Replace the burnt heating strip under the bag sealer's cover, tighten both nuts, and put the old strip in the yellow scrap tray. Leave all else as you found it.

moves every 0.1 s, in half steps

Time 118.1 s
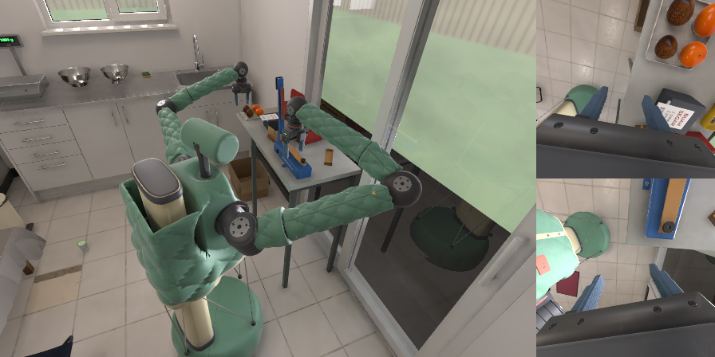C538 R532673519500600500578500563080e608644422 L462685684500600500593500537060e354676638

done
